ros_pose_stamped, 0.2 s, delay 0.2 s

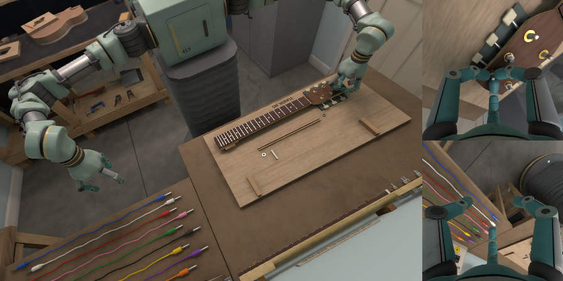R 420 -483 165, 0 0 -100, -36 93 0, 80, tips 0 -48 147, 42 24 147, -42 24 147. L 431 477 49, -4 -10 -99, -32 -94 11, 9, tips 0 12 133, 9 -9 132, -12 -4 132. Base. Camera 825 -177 739, -53 9 -84, 41 90 -16
right_pose: {position: {x: 0.4201, y: -0.4831, z: 0.1647}, orientation: {x: -0.183, y: 0.983, z: 0.000, w: 0.002}}
right_gripper: {position: 0.0800}
right_thumb: {thumb_x: 0.0000, thumb_y: -0.0478, thumb_z: 0.1465}
right_index: {index_x: 0.0416, index_y: 0.0239, index_z: 0.1467}
right_middle: {middle_x: -0.0418, middle_y: 0.0240, middle_z: 0.1468}
left_pose: {position: {x: 0.4310, y: 0.4766, z: 0.0492}, orientation: {x: 0.985, y: -0.162, z: -0.013, w: 0.053}}
left_gripper: {position: 0.0087}
left_thumb: {thumb_x: 0.0000, thumb_y: 0.0118, thumb_z: 0.1326}
left_index: {index_x: 0.0090, index_y: -0.0085, index_z: 0.1322}
left_middle: {middle_x: -0.0122, middle_y: -0.0039, middle_z: 0.1320}
base: {forward: 0.0000, left: 0.0000, turn_left: 0.000}

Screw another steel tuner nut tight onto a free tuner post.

right_pose: {position: {x: 0.4205, y: -0.4829, z: 0.1646}, orientation: {x: -0.183, y: 0.983, z: 0.000, w: 0.002}}
right_gripper: {position: 0.0798}
right_thumb: {thumb_x: 0.0000, thumb_y: -0.0480, thumb_z: 0.1465}
right_index: {index_x: 0.0420, index_y: 0.0240, index_z: 0.1467}
right_middle: {middle_x: -0.0417, middle_y: 0.0237, middle_z: 0.1468}
left_pose: {position: {x: 0.4307, y: 0.4759, z: 0.0491}, orientation: {x: 0.981, y: -0.184, z: -0.014, w: 0.055}}
left_gripper: {position: 0.0000}
left_thumb: {thumb_x: 0.0000, thumb_y: 0.0127, thumb_z: 0.1326}
left_index: {index_x: 0.0100, index_y: -0.0084, index_z: 0.1322}
left_middle: {middle_x: -0.0130, middle_y: -0.0039, middle_z: 0.1320}
base: {forward: 0.0000, left: -0.0001, turn_left: 0.000}
